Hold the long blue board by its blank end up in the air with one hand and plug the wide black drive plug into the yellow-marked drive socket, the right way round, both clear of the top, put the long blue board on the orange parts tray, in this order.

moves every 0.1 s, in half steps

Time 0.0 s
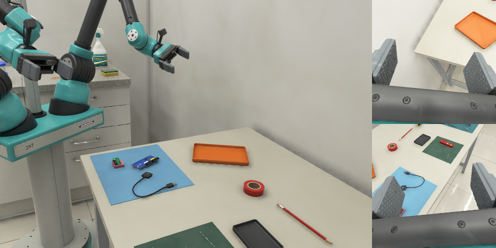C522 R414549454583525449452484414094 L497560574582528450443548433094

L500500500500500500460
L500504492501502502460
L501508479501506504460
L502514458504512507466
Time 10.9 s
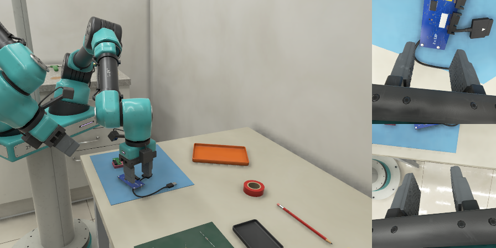C522 R429590427552576539566493425044 L469622448500600500572500569049

L498516501
L496524501
L498528501
L498528501
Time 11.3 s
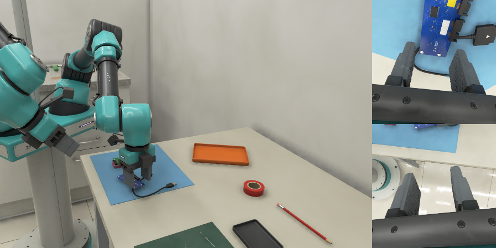C522 R429590427552576539566493425044 L469627449500600500572500570049

L500522500
L500514500
L500508500
L500504500
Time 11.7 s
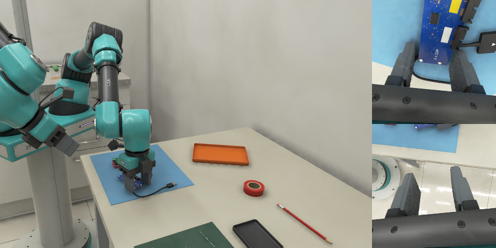C522 R429590427552576539566493425044 L469630449500600500572500570049

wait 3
L500504500
hold
L500502500500500500460
L500504500500500500460
L500504500500500500460
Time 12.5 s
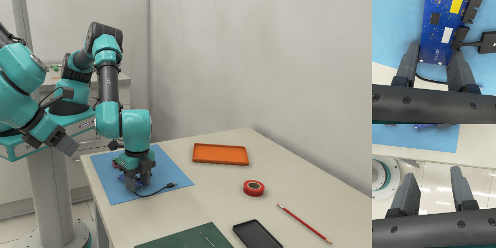C522 R429590427552576539566493425044 L469630448500600499572501569040

L501502502502500499490
L502502501502498499490
L500504500500498500490
L500504500500500500500
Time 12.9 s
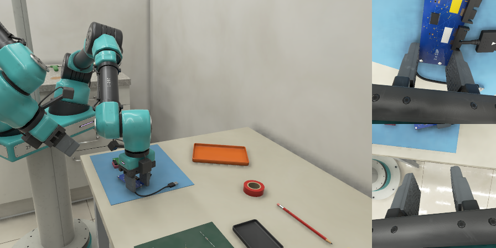C522 R429590427552576539566493426044 L469630448500600499572501570039

L502502501
L502498501
L500492500
L500482500501502498500
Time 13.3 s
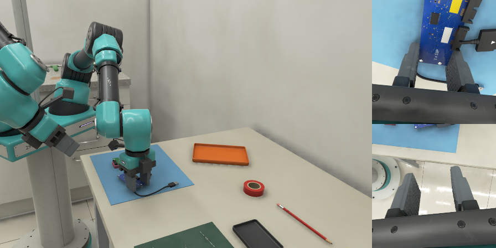C522 R429590427552576539566493425044 L469630449500600500572500570039

L501470502500510494500
L502462501500516492500
L501460504501522489500
L502462508504528484500
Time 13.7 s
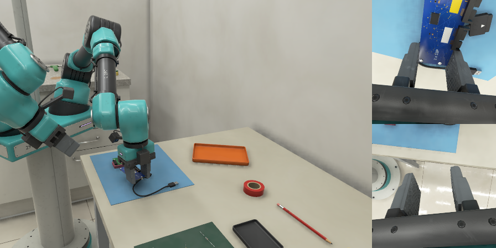C522 R429590427552576539566493425044 L469623449506600500579495561039

R505502503 L503460510504532483500
R512506505502498499500 L502464514504532484500
R520510511502496499500 L501464518504534484500
R528514513502494499500 L501468520504534484500
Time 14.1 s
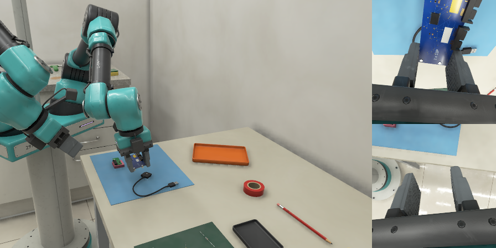C522 R431591428551576540567494426044 L469614452518598500590483540039

R536518518504492499500 L502470522504534484500
R541524522504492499500 L500470525505536486500
R541524524503492497500 L501470527505536486500
R540522525503492497500 L501474527507534486500
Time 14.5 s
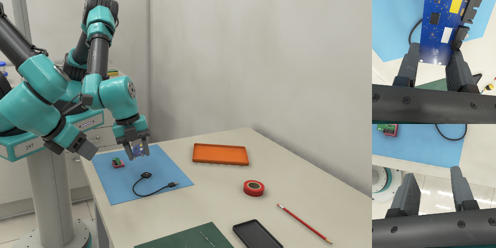C522 R440596433549574545572495430044 L469608457529596498595472514039

R540524527504490499500 L499474527507534486500
R538522527502490499500 L499476529507534488500
R538522525502492499500 L501478529505536488500
R536524528504492499500 L499478529505536488500
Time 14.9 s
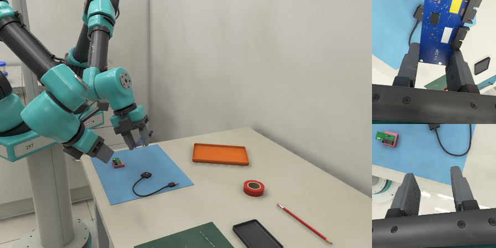C522 R448601439546573550576496435044 L469603463537593493592462487039

R537524530504492499500 L499478529508534490500
R537524530504492499500 L499478529508536490500
R535524530504492499500 L499480529508536490500
R535524532504492499500 L497482530508536490500
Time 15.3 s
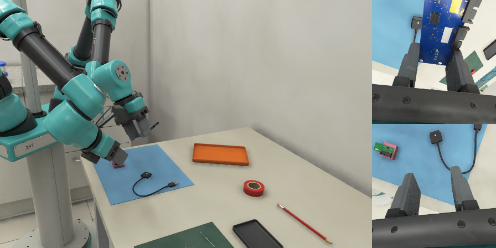C522 R456606446543571555580497440044 L469598470542590488581457461039

R533526533504492499500 L498482532508536490500
R533524533502492499500 L498482532508536490500
R533524533502492499500 L497484530508536490500
R532524535504492499500 L497484530508536492500
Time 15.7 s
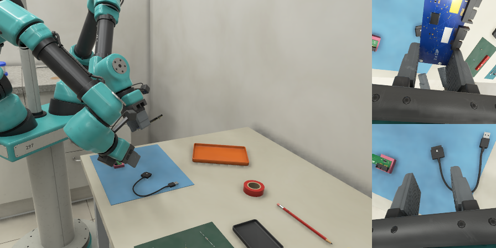C522 R463611453540570559584498445044 L468594476545587481564454438039

R529524534504492499500 L497484530508536492500
R530524536504492499500 L498484532508536492500
R528524536504494499500 L498486532508534492500
R527526534502494499500 L497486530508534492500
